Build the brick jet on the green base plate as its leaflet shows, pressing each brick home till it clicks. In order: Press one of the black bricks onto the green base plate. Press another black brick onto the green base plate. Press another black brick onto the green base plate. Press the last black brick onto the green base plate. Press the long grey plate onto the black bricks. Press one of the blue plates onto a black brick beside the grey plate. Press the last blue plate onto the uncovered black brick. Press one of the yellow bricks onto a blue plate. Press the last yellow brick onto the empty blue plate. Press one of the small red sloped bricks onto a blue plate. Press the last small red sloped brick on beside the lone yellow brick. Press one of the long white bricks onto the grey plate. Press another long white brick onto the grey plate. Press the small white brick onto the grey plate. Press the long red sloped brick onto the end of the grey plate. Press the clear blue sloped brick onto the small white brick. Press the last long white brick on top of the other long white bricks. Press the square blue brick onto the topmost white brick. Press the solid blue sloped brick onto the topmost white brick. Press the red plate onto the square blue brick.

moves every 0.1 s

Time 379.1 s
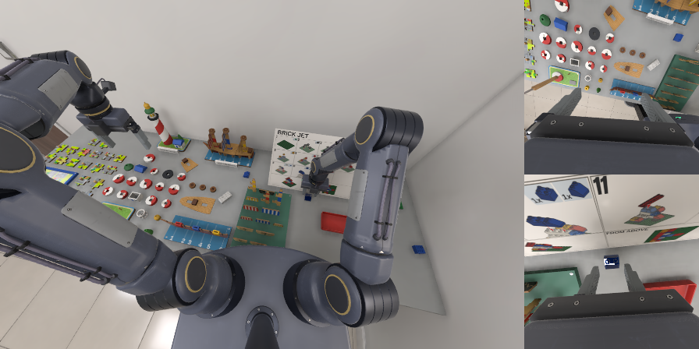C556 R560690350501600500597499477045e565561316 L395604350500600500600500493110e422536277

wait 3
R501500500
hold
R501500499
hold
hold
R501503499
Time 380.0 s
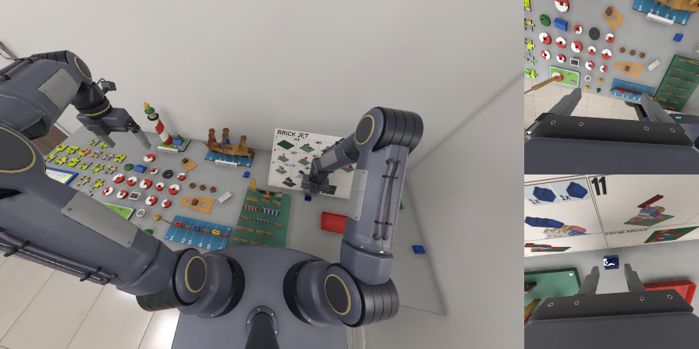C556 R561691350501600500597499477045e565561316 L395604350500600500600500493110e422536277

R500507499
R500513498
R500515498
R501514498
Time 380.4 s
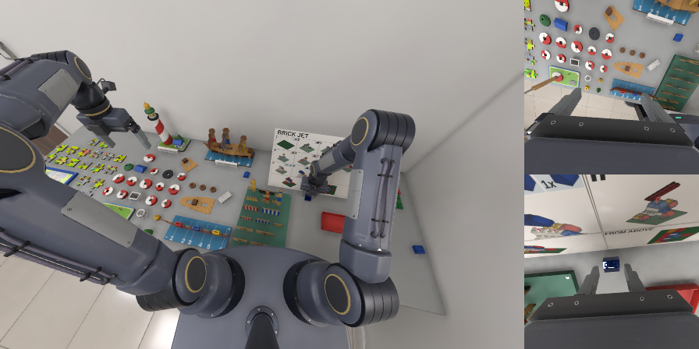C556 R560696349501600500597499477045e565565319 L395604350500600500600500493110e422536277

R501509499500500500460
R501504500500500501460
R500501500501500501460
R500500500501500500464
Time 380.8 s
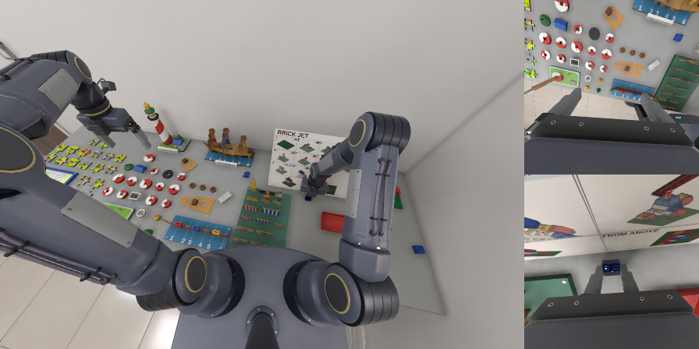C556 R561698349500600500597500477031e565567320 L395604350500600500600500493110e422536277

hold
hold
hold
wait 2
R501494499
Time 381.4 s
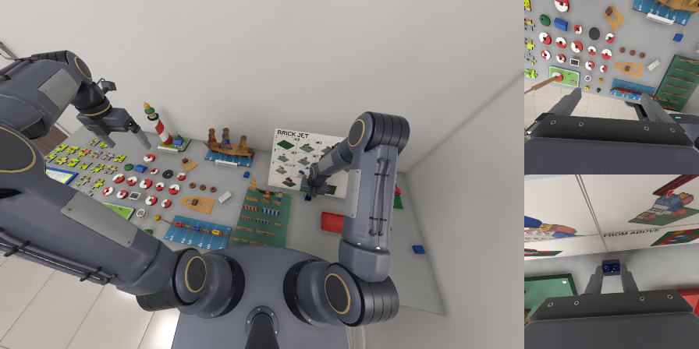C556 R561698350500600501597500477030e565567320 L395604350500600500600500493110e422536277

R503487499500499500500
R513479500500495500500e517487487
R524475501500489500500
R534472501500485500500
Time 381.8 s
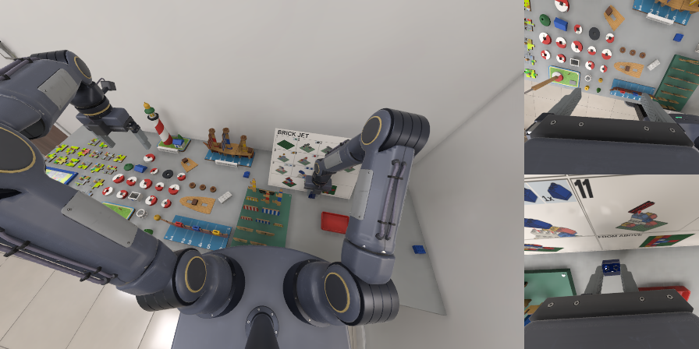C556 R566691350501600501599500484030e571562315 L395604350500600500600500493110e422536277

R539470502500482500500
R541469502500481500500
R541470502500481500500
R541469502500481500500
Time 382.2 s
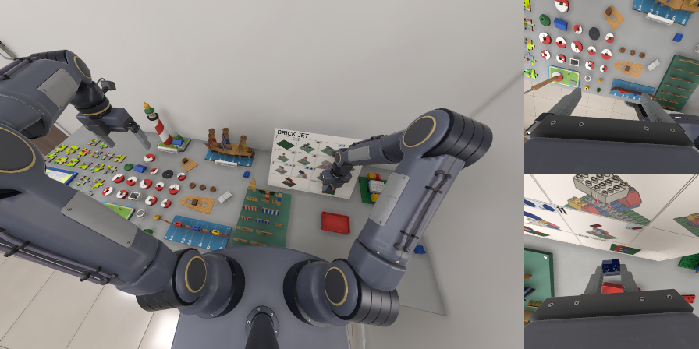C556 R582678351500600501599500511030e585556304 L395604350500600500600500493110e422536277

R541469503500481500500
R540470502500481499500
R540471502500481499500
R542473503500480500500
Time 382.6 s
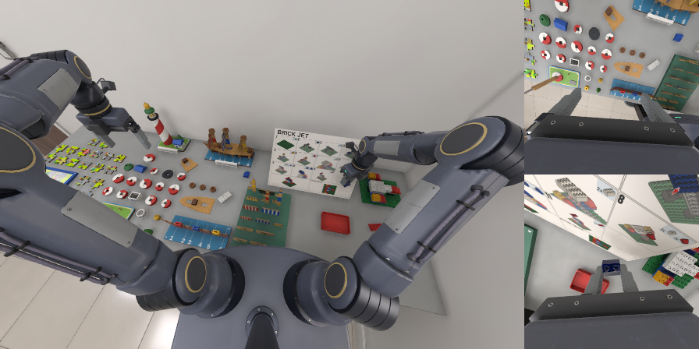C556 R599665352501600501593499538030e593553294 L395604350500600500600500493110e422536277

R542478503500481500500
R541487502500481500500
R540496502500481499500
R541506502500480499500
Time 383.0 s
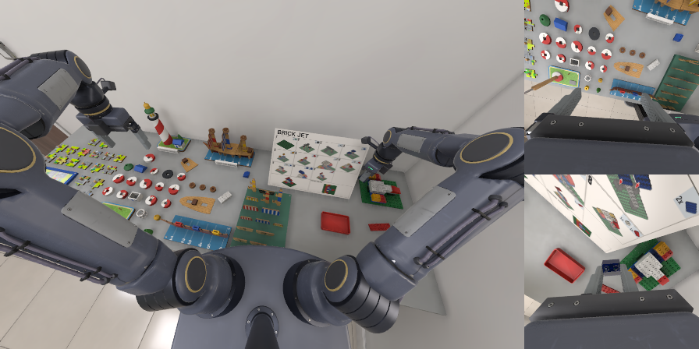C556 R616659353500600501578499562030e600555290 L395604350500600500600500493110e422536277

R541513502500481500500
R541517503500481500500
R541518503500481499500
R541518503501480499500
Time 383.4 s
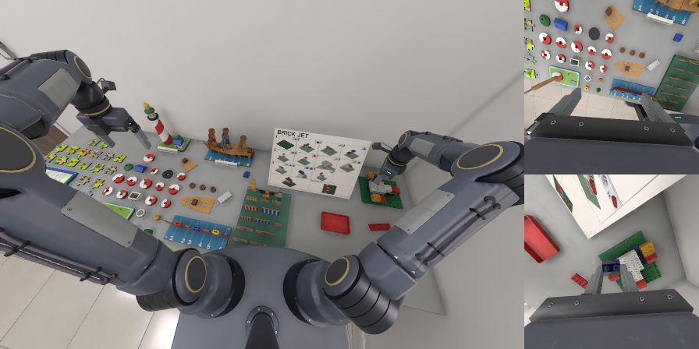C556 R634666354500600500558500581030e608565292 L395604350500600500600500493110e422536277

R540519502501481500500
R541519502500481500500
R540519502500481499500
R535518502501483499500
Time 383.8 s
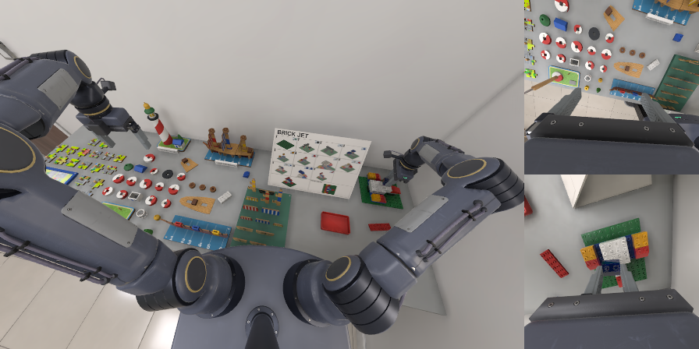C556 R651674355500600500534500594030e616579294 L395604350500600500600500493110e422536277

R529518502501486499500
R517516501500492499500
R507514500500496500500
R501507500
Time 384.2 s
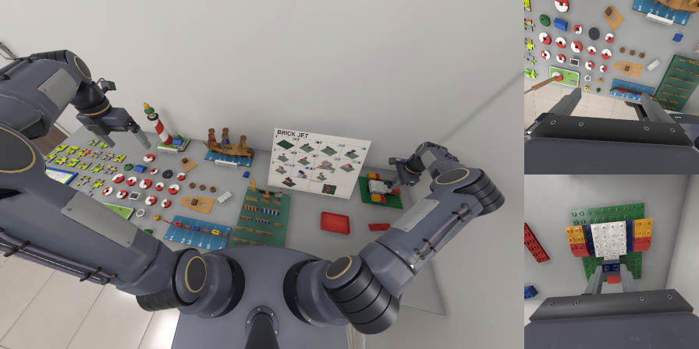C556 R659681356500600501520499598030e619589296 L395604350500600500600500493110e422536277

R499502499
R499499499
hold
hold
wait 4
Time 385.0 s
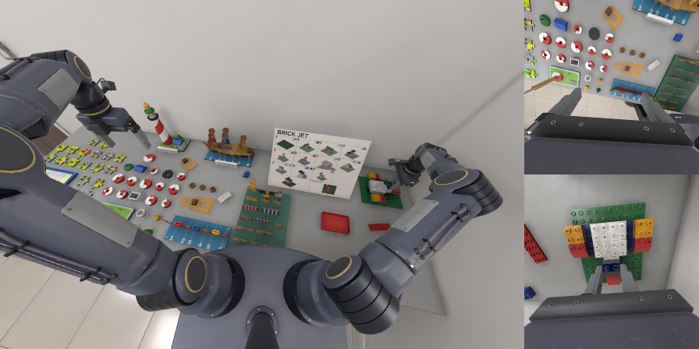C556 R659682356500600501520499598030e619590296 L395604350500600500600500493110e422536277

hold
R498499499
hold
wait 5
R500501500
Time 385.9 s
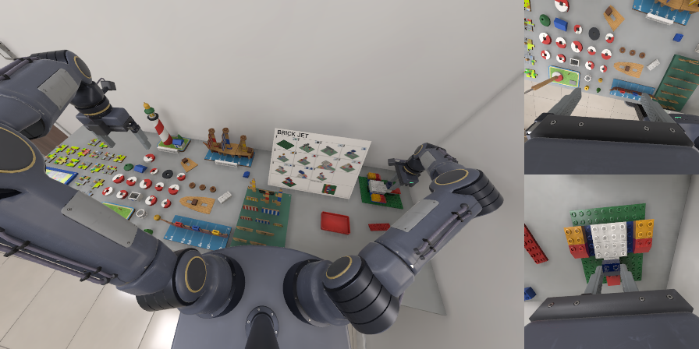C556 R659682356500600501520499598030e619590296 L395604350500600500600500493110e422536277

R500504500499500500500
R500504500
R499503500
R500502499
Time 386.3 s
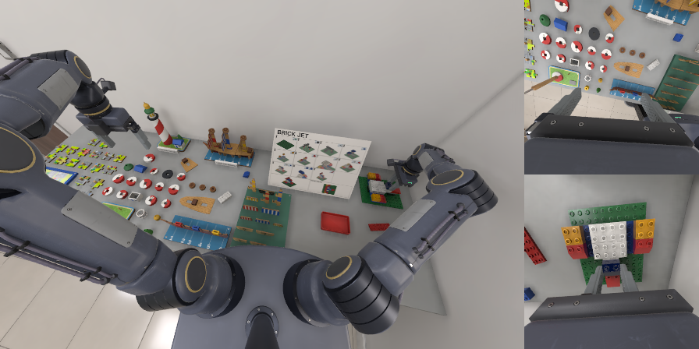C556 R659684356500600500520500598030e619592297 L395604350500600500600500493110e422536277

R499504499
R499506499
R499510498
R498513498
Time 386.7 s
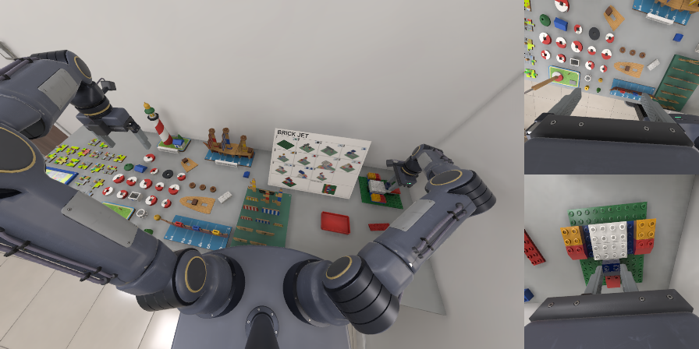C556 R659685356500600500520500598030e619592298 L395604350500600500600500493110e422536278

R498513497500500500500
hold
hold
R499506498
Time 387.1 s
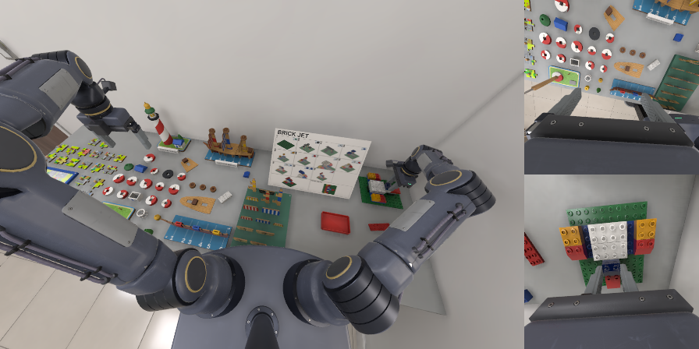C556 R659685356501600501520499598030e620593298 L395604351500600500600500493110e422536278

R499500499499500500510
R499499499499500500509
R499499499500500500500
hold
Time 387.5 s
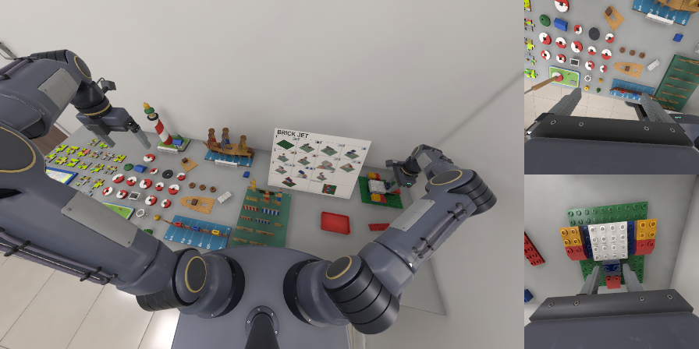C556 R659685356500600500520500598040e619592297 L395604350500600500600500493110e422536277

R500497499
R500492499
R497484499500501500500
R487473499500504500500
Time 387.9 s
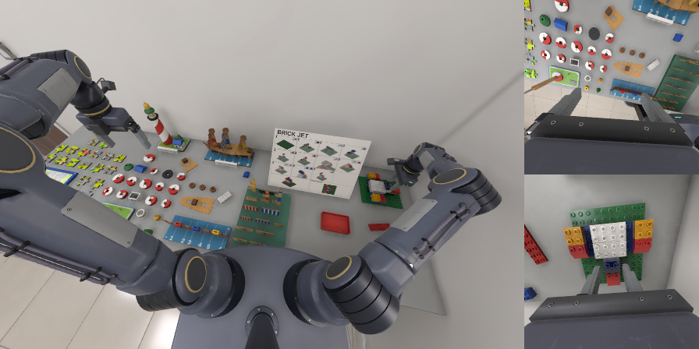C556 R658681356501600500522500598039e618590297 L395604350500600500600500493110e422536277

R476466498500507500500
R465462497500510500500
R458462497500513500500
R454461497500514501500
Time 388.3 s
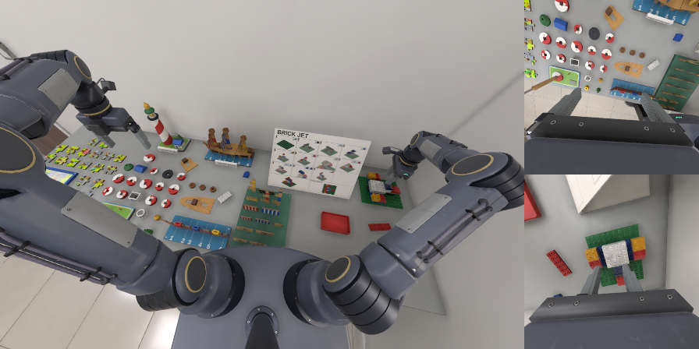C556 R643666355501600500537499593039e613573293 L395604350500600500600500493110e422536277

R454462497500514501500
R454464497500514501500
R453468497500515500500
R452478497499515500500
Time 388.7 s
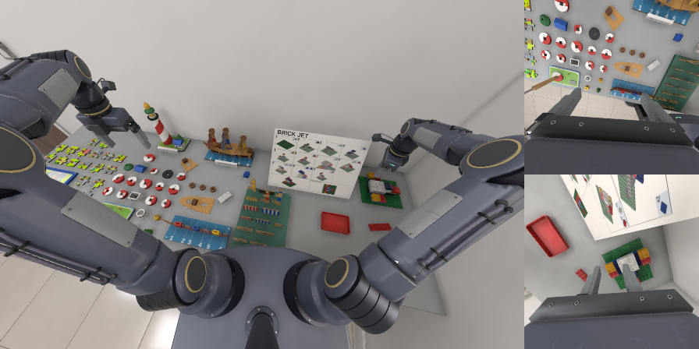C556 R624651355501600501556499583039e603557289 L395604350500600500600500493110e422536277

R451489497499515501500
R447497497500517501500
R444501497500518500500
R441503497500518500500
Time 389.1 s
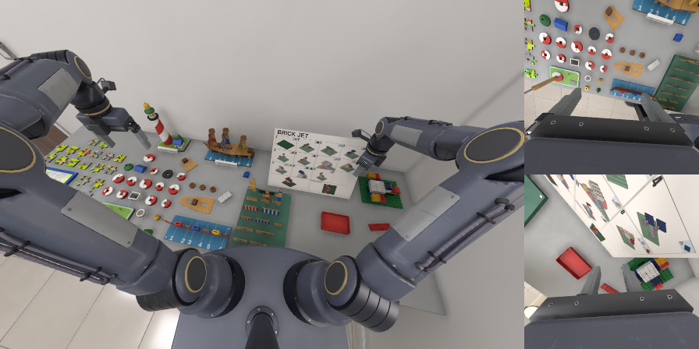C556 R601651354501600500574499567039e595550288 L395604350500600500600500493110e422536277

R442504497500518501500
R442504497500518501500
R442504496500518500500e482495509
R441505497500519500500e480496511
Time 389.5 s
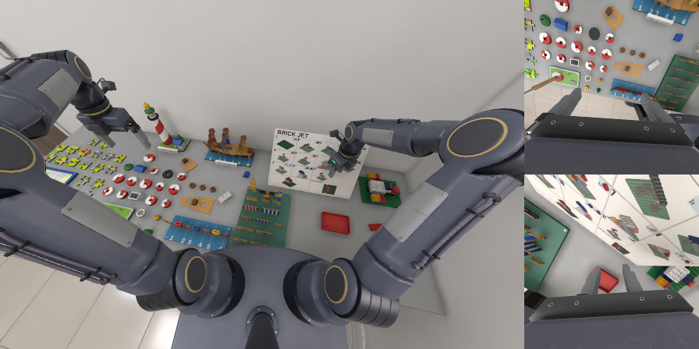C556 R576653354501600500589499546039e586547291 L395604350500600500600500493110e422536277

R441505497500519501500
R442504497500518501500
R441504497500518501500
R442504496500519500500
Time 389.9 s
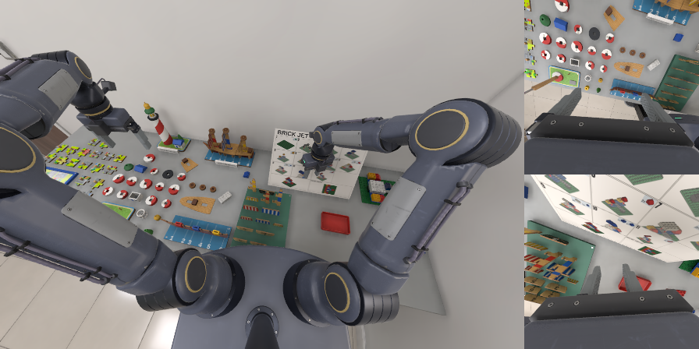C556 R552655353500600500598500521039e576546297 L395604350500600500600500493110e422536277

R443504496500519500500
R441504497501519501500
R442504498501518501500
R443504497500518501500
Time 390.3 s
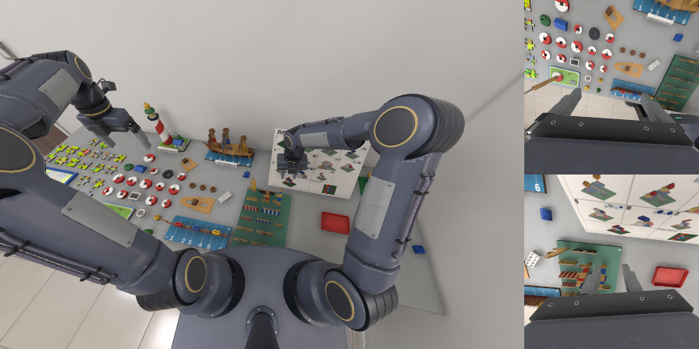C556 R527657353500600501600500494039e561546302 L395604350500600500600500493110e422536277

R442504496500519500500
R442504496500519500500
R441504497500518501500
R442505497500518501500
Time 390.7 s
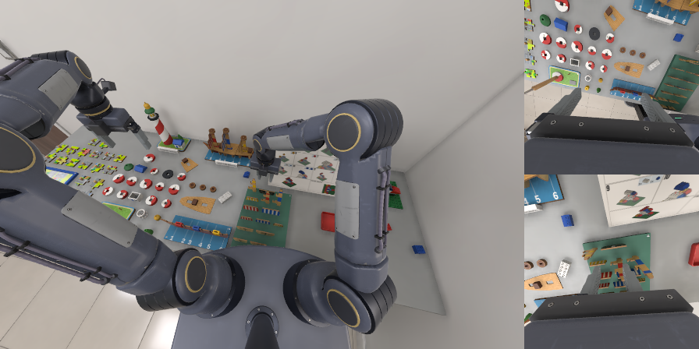C556 R503659352500600500595500468039e543549305 L395604350500600500600500493110e423536277

R445507497501518501500
R450513497501516500500
R455519497500514500500
R458527498500514501500
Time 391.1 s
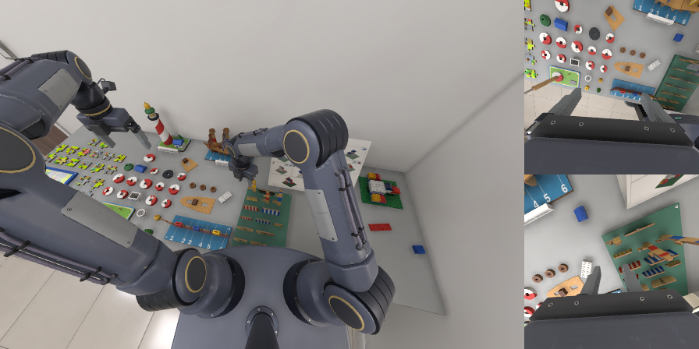C556 R482666352501600500585499447039e526556307 L396605350500600500600500493110e423536277

R457533498501514501500
R456536497501514501500
R457535497500513501500
R459535498500513501500
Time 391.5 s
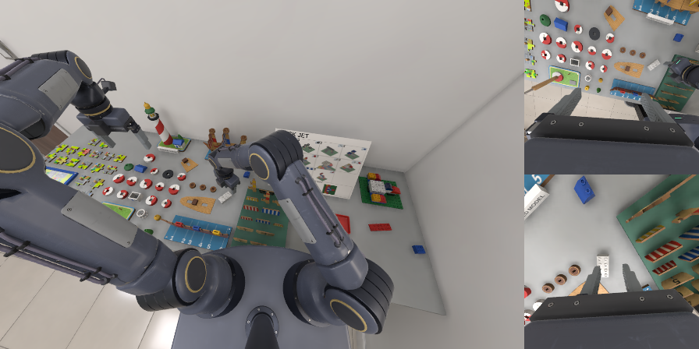C556 R464681351500600500573500431039e509570309 L396604350500600500600500493110e423536277

R466531498501511500500
R479525498501507500500
R492517499
R500508500
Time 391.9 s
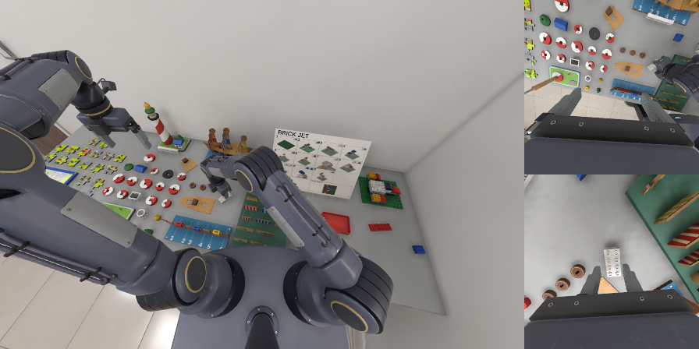C556 R456691351501600501566500425039e500582309 L396604350500600500600500493110e423536277

R502502500500500501500
R501499500
hold
hold
hold
